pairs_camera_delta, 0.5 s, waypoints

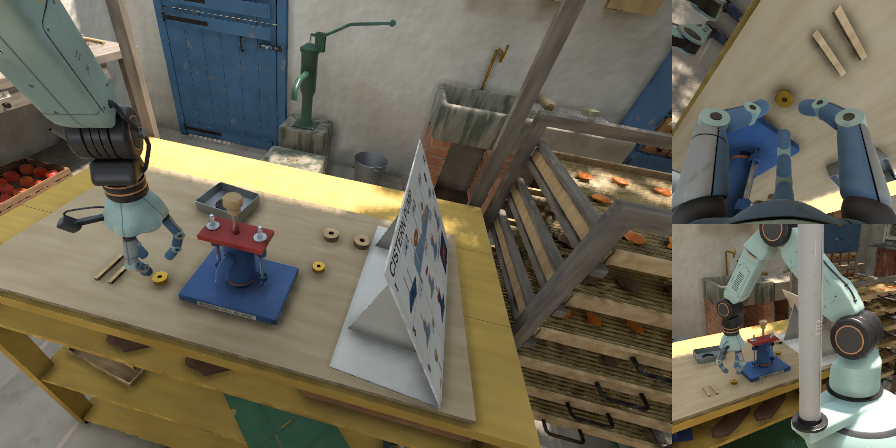R -350 65 597, -11 77 63, -5 -63 77, 39, tips 0 -28 147, 24 14 146, -24 14 146. Base. Camera 547, 11 -77 -63

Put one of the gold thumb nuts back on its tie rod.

position x=-6 y=+41 z=+33 rotation rx=+0.1 ry=+0.0 rz=+0.0 grip=-17 thumb thumb_x=+0 thumb_y=+9 thumb_z=+0 index index_x=-7 index_y=-3 index_z=+0 middle middle_x=+5 middle_y=-3 middle_z=+0 | base forward=+0 left=+0 turn_left=+0.0
